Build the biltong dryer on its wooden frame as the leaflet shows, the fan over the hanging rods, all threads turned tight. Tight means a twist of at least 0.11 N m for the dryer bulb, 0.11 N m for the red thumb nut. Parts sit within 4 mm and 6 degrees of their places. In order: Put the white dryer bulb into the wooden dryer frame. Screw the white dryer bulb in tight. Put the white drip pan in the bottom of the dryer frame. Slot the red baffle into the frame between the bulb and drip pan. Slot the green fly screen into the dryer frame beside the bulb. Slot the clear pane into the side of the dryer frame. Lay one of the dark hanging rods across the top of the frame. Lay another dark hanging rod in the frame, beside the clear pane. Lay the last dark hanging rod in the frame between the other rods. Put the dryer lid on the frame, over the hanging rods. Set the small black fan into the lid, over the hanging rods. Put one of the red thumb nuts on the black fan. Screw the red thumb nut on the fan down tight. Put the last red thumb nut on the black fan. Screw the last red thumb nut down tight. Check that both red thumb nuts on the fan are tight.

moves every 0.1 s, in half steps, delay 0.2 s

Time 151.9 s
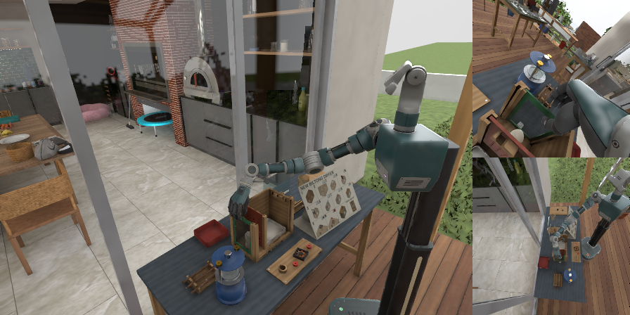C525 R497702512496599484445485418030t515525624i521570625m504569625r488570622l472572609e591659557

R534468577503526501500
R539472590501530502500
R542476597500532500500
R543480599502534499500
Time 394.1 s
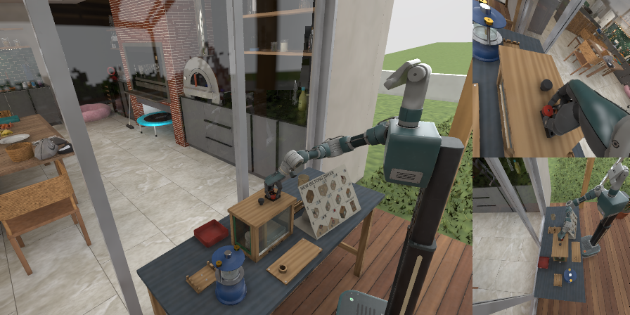C525 R537697539502600500400502503016t515524624i516566625m507545570r490542562l479541556e627655589

hold
Rt500501500i500501500m500499501r500500501
Ri499502500m499500502r500498503l500499503
Rr500498504l500498503
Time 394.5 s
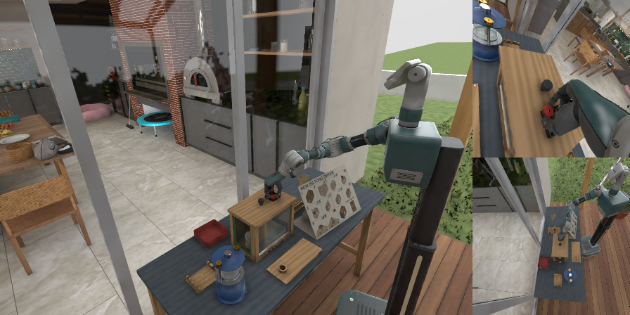C525 R537697539502600500400502503017t515523624i516566625m507545570r490542562l479541556e627655589

R501496497i500502500m500500502l500499503
R501484497i500502500
R501472497t500499500i500502500
R501466497m500499501
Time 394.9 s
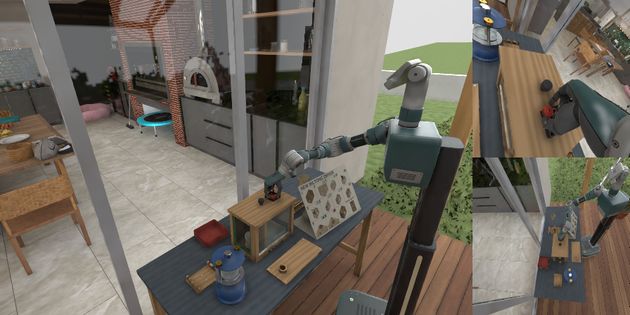C525 R537696539502600500400502503018t515524624i515569625m506545572r490540566l479539559e627655589

R501472497
R503484496
Rm500499501
hold
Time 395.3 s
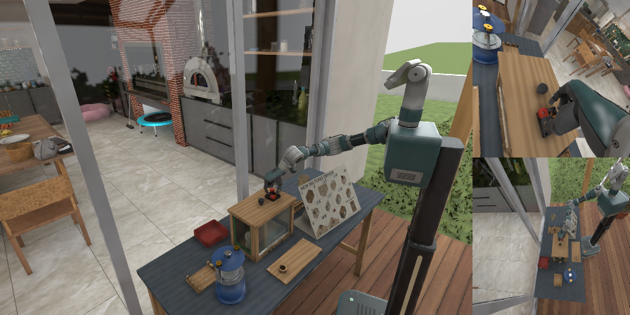C525 R537691539502600500400502503019t515523624i515570625m507544573r490540566l479539559e626653590

hold
Ri500501500
Rt500494501i500507501m499500506
Rt500483502i500520501m498508527
Rt500472500i503527500m497535546
Rt500471498i506524499m499557542
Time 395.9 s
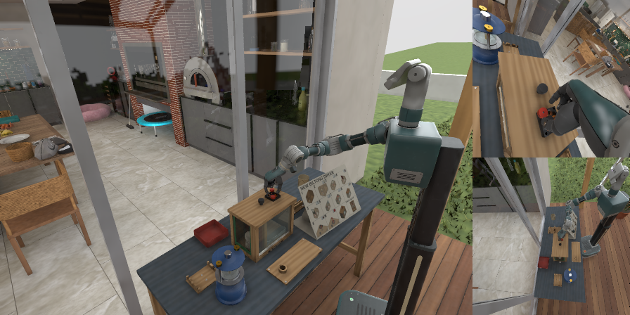C525 R537691539502600500400502503037t515513626i515584627m506546592r490540566l479539559e626653590

Rt500480497i506515498m500553522
Ri506508498m503529504
Ri503504499m502512499
hold
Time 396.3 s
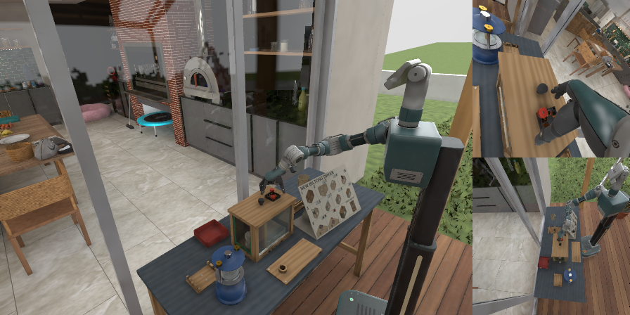C525 R537691539502600500400502503096t515489623i522604625m505601625r490540566l479539559e626653590

R501496497500498500500t500503501i501497500m501495500
R501486497500492500500t500509501i500490500m500488500
R501478497500484500500t500511501i500488500m500487500
R504478498500476500500t500512500i500488500m500488500
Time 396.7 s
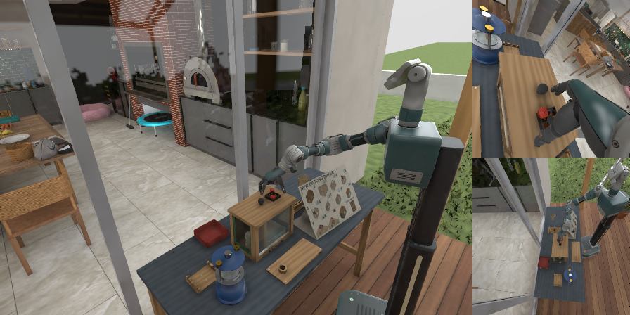C525 R537689539502600500400502500087t515494624i524597625m506596625r490540566l479539559e626653590

R504484498500470500500t500511500i500487500m500488500
R501488497501468502500t500512500i500487500m500488500
R498492496499468503500t500513500i500487500m500488500
R498496496498468501500t500512500i500488500m500488500
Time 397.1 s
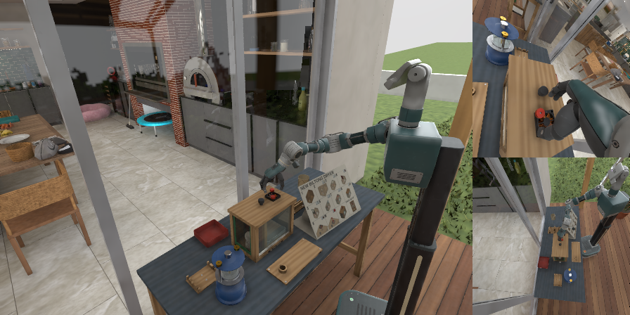C525 R537686539502600500402502479058t515508624i524581625m506581625r490540566l479539559e627650593

R498500496500472500500t500511500i500495500m500495500
R500504496500480500500t500509500i500496500m500495500
R501510497500488500500t500501500m500499500
R501518497t500499500i500500501m500500501
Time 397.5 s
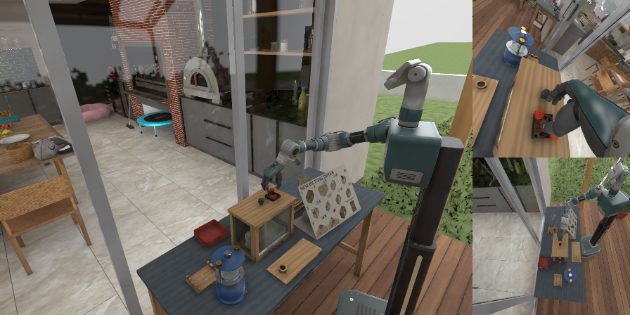C525 R537687539502600500407502463038t515520624i524573625m506573625r490540566l479539559e627649594

R501520497t500499500i500501500m500501500
R503514496t500505499i500498499m500498499r500500499l500500499
Rt500503500i500498500m500498500r499500500l500499500
Rt500503500i500498500m500498500r500500499
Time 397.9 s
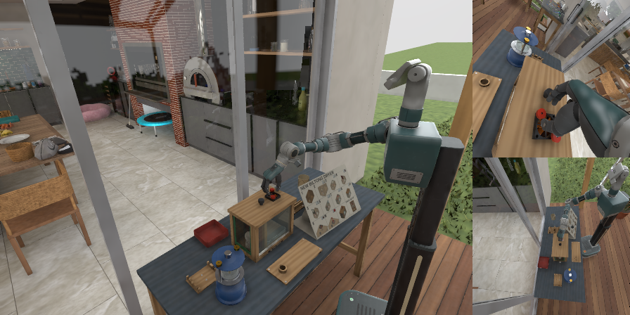C525 R537690539502600500408502461036t515521624i524572625m506572625r490540566l479539559e627650594

Rt500506499i500496500m500497500r500501498l500500498
Rt500500501i501500500m500499500r500501500l500501500
Rt500499500i500501500r500500501l500500501
R501504497m500501500
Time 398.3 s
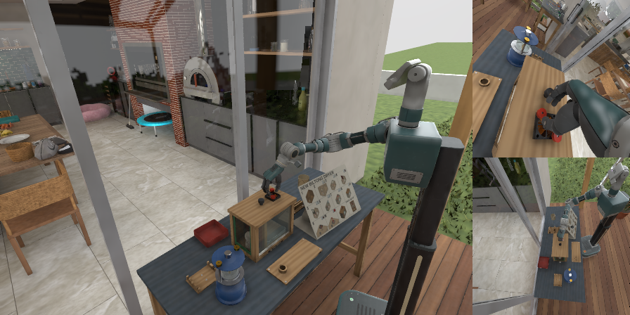C525 R537690539502600500408501461028t515526624i524568625m506569625r490541565l479539558e627650594

R501518497e500500500
R501532497
R501536497503500501500
R503530496
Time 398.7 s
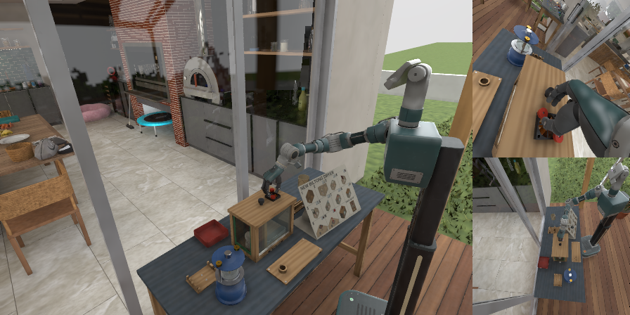C525 R537693539502600500408502461032t515523624i524570625m506570625r490540566l478539560e628651594

R503516496
hold
R501500497
Rt500504500i500496500m500497500
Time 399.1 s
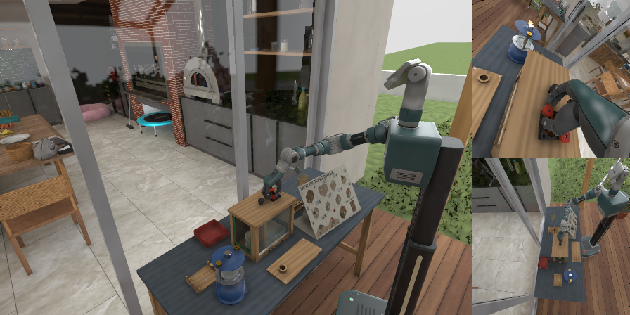C525 R537698539501600501408502461032t515523624i524570625m506570625r490540566l478539560e628653593

Rt500505500i500495500m500495500
hold
Rt500499500i500495500m500495500
Ri500495500m500495500
Ri500495500m500495500
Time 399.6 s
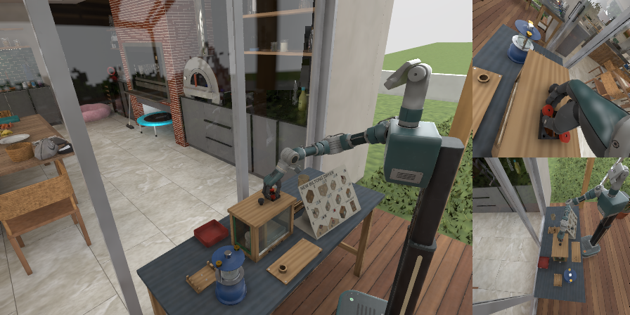C525 R537698539501600501408502461023t515527624i524565625m506565625r490540566l478539560e628653593

Ri500495500m500495500
Ri500499500m500495500
Rt500501500i500499500m500499500
Rt501509498i499496498m500497498r500500499l501501499
Rt502517496i499491497m500494496r500500497l501500497
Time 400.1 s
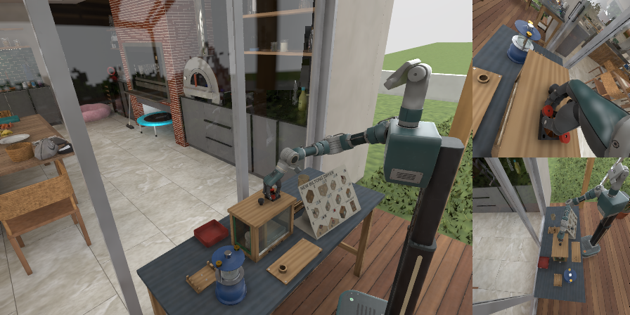C525 R537697539501600501408501461020t515525624i524561626m506559626r490540566l478539560e628653593

Rt501514497i499493498m500494497l501500497
Rt502515496i499492497m499493497r500500497l501500497
Rr500500497l501500497
Rr500500497
Rr500500497l500500498
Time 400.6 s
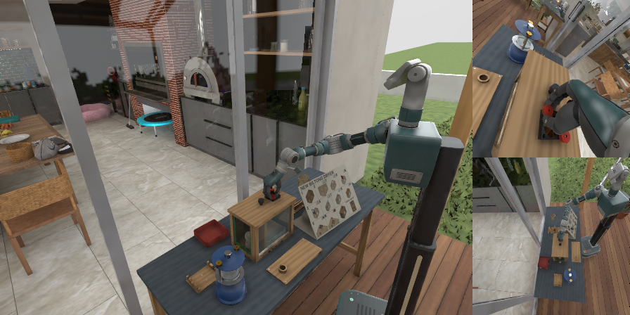C525 R537698539501600501408502461016t515528624i524560625m506559625r490540562l480539556e628653593

Rr500500497l500500498
R501498497500504500500
R501498497500520500500i498492497r500501498l500501498
R501498497500538500500
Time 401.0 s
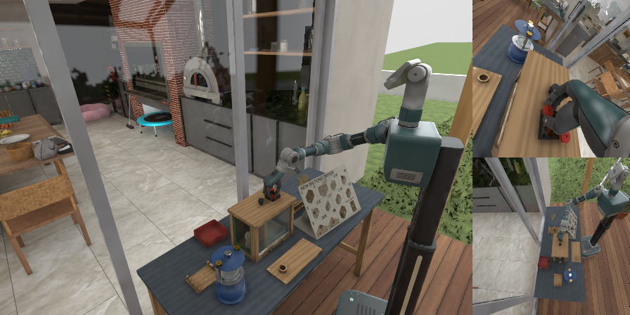C525 R537698539501600501407502463016t514528624i524560625m506559625r491540559l479539553e628653593

R501498497500552500500
R501498497500556500500t504517495i498491497m500492496r499501499l500501499
R501498497501554502500t506519494i498490497m500491496
R500498500501550502500t507521493i497489496m500490495r499501499l500501499
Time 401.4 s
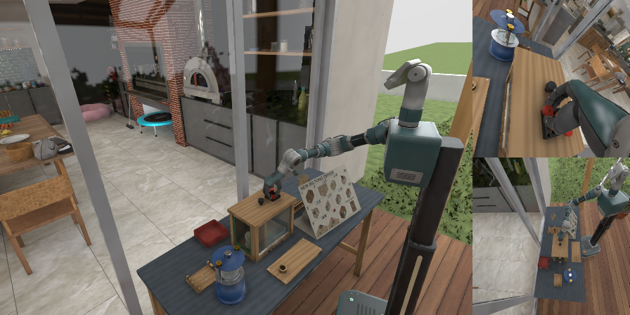C525 R537698539502600500400502492016t512528624i524560625m506559625r490541557l479540552e628656590

R500498500500546500500t508521493m500489495r500501499
R502498499500542500500t509521493r500502499
R501500497502538499500t510521493e484502477
R501500497502534499500
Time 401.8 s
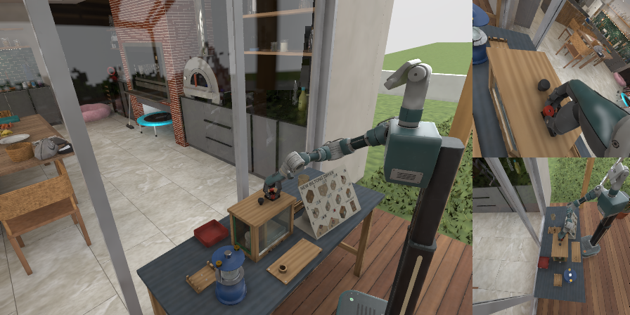C525 R537698539501600500403501525015t510529623i524559625m506559625r490542556l478541551e626659585

R501498497502524499500
R502500499500516500500t512521493
R502500499500514500500
R502498499500514500500
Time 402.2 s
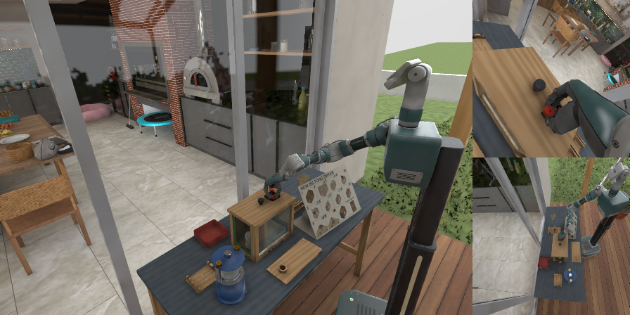C525 R537698539501600500409501541015t510529623i524559625m506560625r490543556l478541551e624659582

R502500499500512500500
R502500499500512500500t513521493m499488494
R502498499502512499500
R501500497500498500500
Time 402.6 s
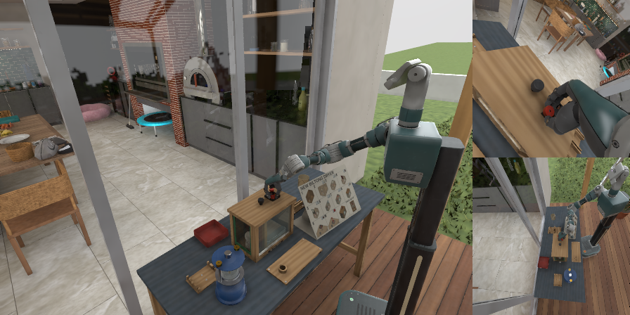C525 R537698539501600500413501550015t511529623i524559625m506559625r490543556l478541551e623660580

hold
hold
hold
hold
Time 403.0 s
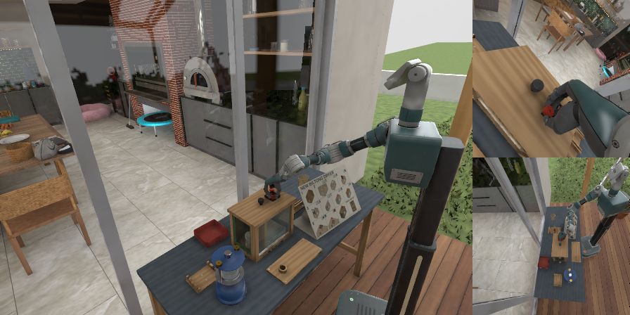C525 R537698539501600500412501547015t513529624i523559625m506559625r490543556l478541551e623660580

Rt508516496i499493498m500492497
Rt502505499i500498499m500498499
Rt500499500i500501500m500501500
Rt500499500i499502500m500501500
Rt501498500i499502500m500501500
Rt501498500i500502500m500502500
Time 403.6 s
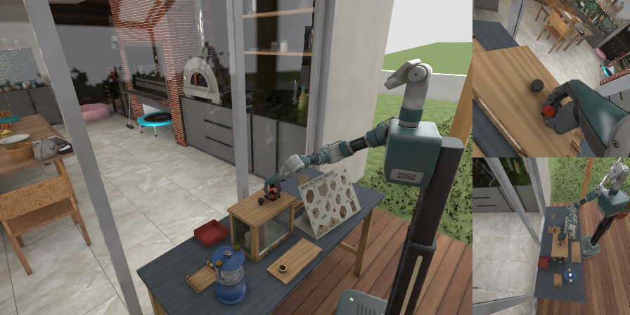C525 R537698539501600500412501548019t512526624i524561625m506561625r490543556l478541551e623660580

Rt502495500i500507500m500508500r500499502l500499501
Ri500509500m500508500r500498504l500499503
Rt502499500i500507500r500497505l501498506
Rr500499506
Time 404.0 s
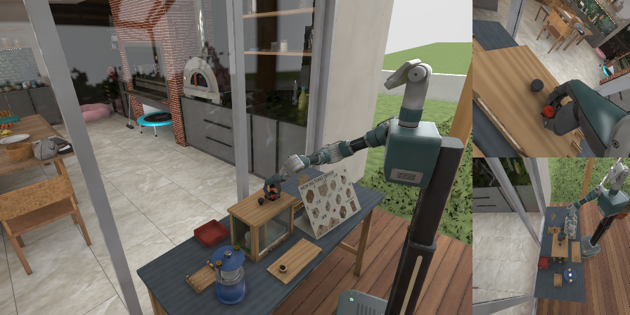C525 R537698539501600500412501548031t514522624i524568625m506568625r490541559l478540553e623660580

Rl500500503
Rr500501503l500500503
Rr500500502l500500502
Rr500500502
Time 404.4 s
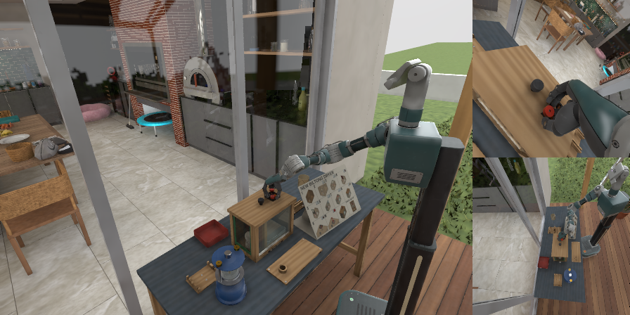C525 R537698539501600500412501548031t515523624i524570625m506569625r490541565l479539559e623660580

Rl500500501
R502494499
R502476499500498500500
R502462504500494500500r500499501
R503468510500484500500
R503486519502474499500
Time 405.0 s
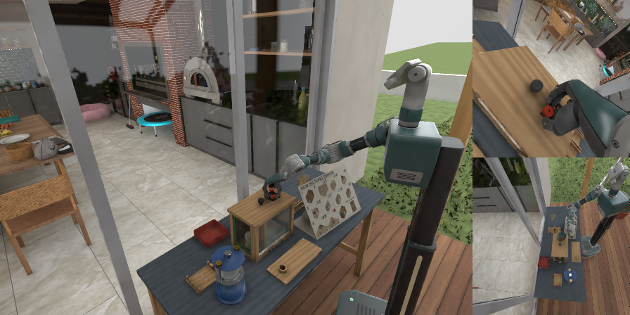C525 R537694539501600500411501546031t515523624i524570625m506569625r490541566l478539559e623659581

R503494523502468499500
R502496526500464500500t500501500i500501500
R502498526500464500500t501505499i500499500m500498499r500501498l501500499
R502500526500462500500t500501500i500500501m500499500r500500499l501500500
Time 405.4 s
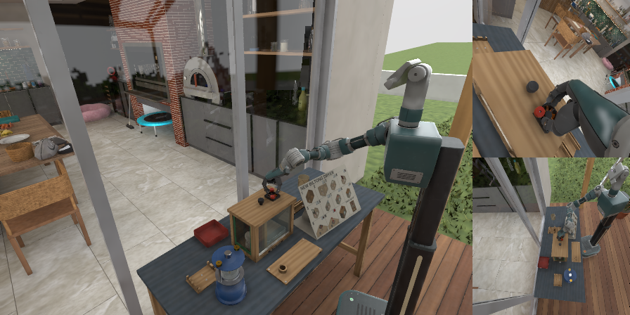C525 R537692544502600500404501527031t515523624i524570625m506569625r490540566l478539559e627656588

R502498526500462500500t500504500i500498500m500498500r500500498l500500499e521482537
R503498528500464500500t500497501i500500501m500502501r500500501l500500501e520480535
R502498526500464500500t500498501
R503500523500466500500i500501500
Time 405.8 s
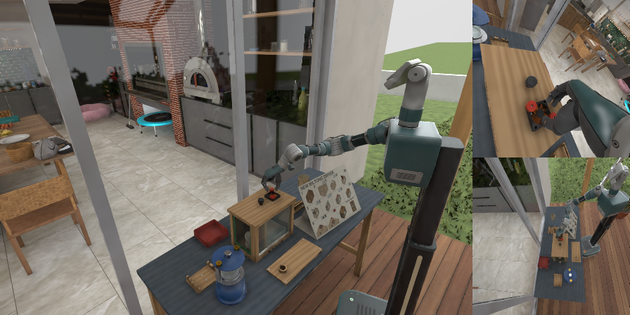C525 R537692550502600501400502504027t515526624i524569625m506568625r490540565l479539559e631653595

R503506519500470500500
R503514514500478500500t500499500
R501524506500488500500
R501530502
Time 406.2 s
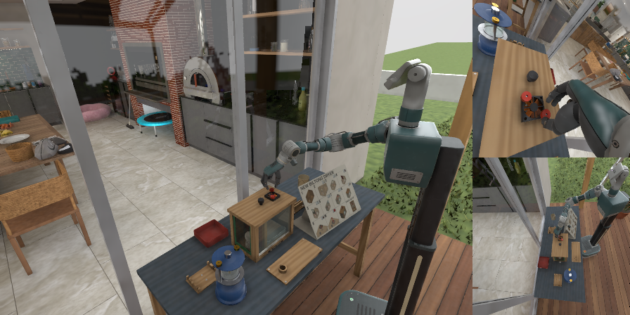C525 R538693555502600501402502480031t515524625i524570625m506570625r490540566l479539560e634652599

R501522497500498500500
hold
hold
Rt500504500i500497500m500496500
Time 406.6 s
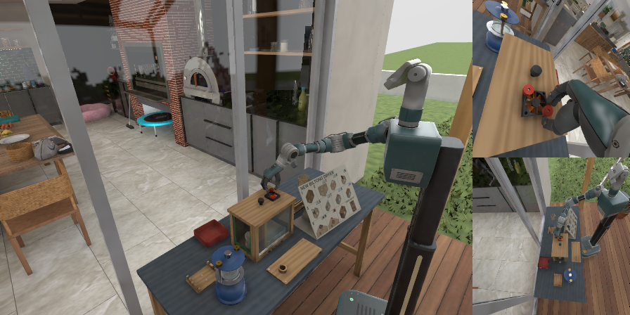C525 R538697556502600500403502477032t515523624i524570625m506570625r490540566l479539560e635653598

Rt500505500i500495500m500495500
Rt500505500i500495500m500495500
Rt500505500i500495500m500495500
Rt500499500i500495500m500495500
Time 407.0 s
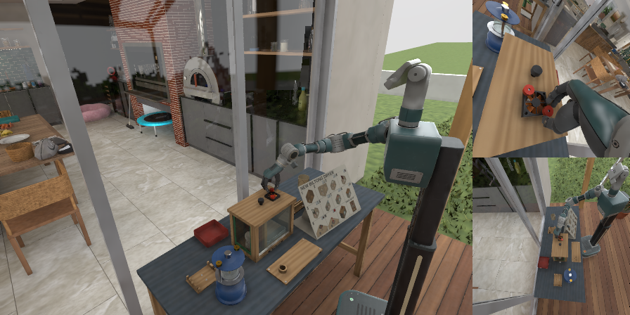C525 R538697555502600500403502477024t515527625i524566625m506566625r490540566l479539560e635653598

Rt500499500i500495500m500495500
Ri500495500m500499500
Rt500502500i500498500m500498500
R504500498t501511497i499496498m500495497r500500499l500500499
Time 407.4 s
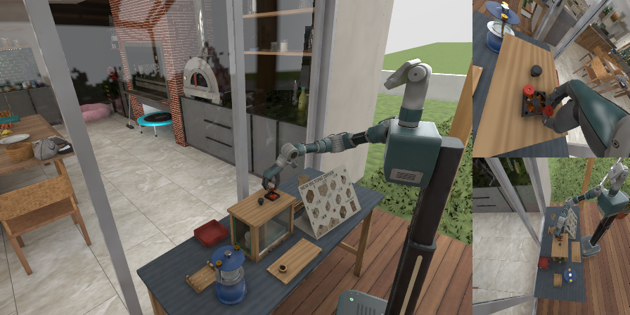C525 R537697555502600500403502477020t515526625i524561626m506562626r490540566l479539560e635653598

Rt502520495i498492497m500491496r500500497l500500497
Rt501518495l501500497
Ri498491497m499491496r500500497
Rr500500497l501501498
Ri499491497l500500498
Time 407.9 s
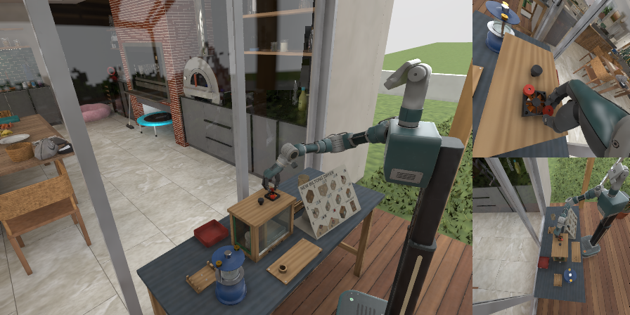C525 R538697556502600500403502477016t515529624i523560625m506561625r490540562l479539556e635653598

R501498497r500500497l500500498
R501498497500504500500r500500497l500500498
R501498497500520500500
R501498497500536500500r500501497l500501498
R501498497500550500500
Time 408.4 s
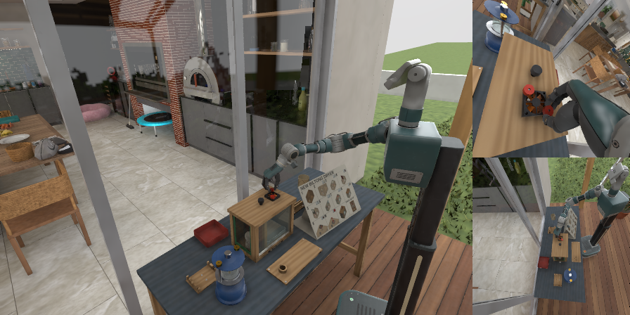C525 R538697556502600500402502482016t515529624i524560625m506561625r490540559l479540554e635654598

R501498497501556502500
R500498500503554501500t505517495m500490496r499501499l500501499
R501498502502550499500t507520494i498491497m500489496l500501499e482508478
R501498502500546500500t508522493i497490496m500488495l500501499
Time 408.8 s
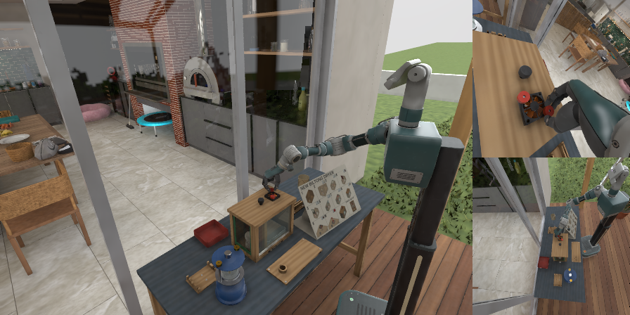C525 R538697555501600500402501518015t511530624i525559625m506561625r490541557l479541552e633657594

R503498501500542500500t509523492m499487494r500501499
R503500501502540499500i497490496
R503500501502536499500t510523492r500501499
R503500501502526499500i497489496
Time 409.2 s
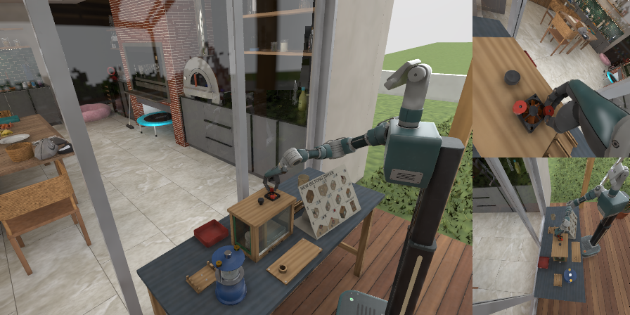C525 R538697555502600500411501546014t511530624i524559625m506561625r490542556l478542551e630659589

R503500501500516500500
R503500501500512500500
R502498499500498500500t512523492
hold
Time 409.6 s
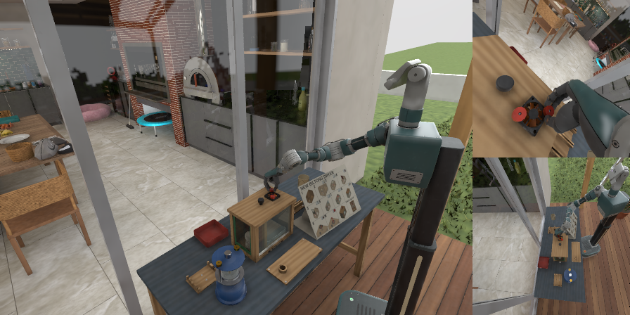C525 R538697555501600500419501558014t511530624i524559625m505561625r490543556l478542551e628660586

hold
R502500499
hold
Rt508516495i498492497m500492496
Rt502504499i499498499m500498499
Rt500499500i500501500m500501500
Rt500499500i500502500m500501500
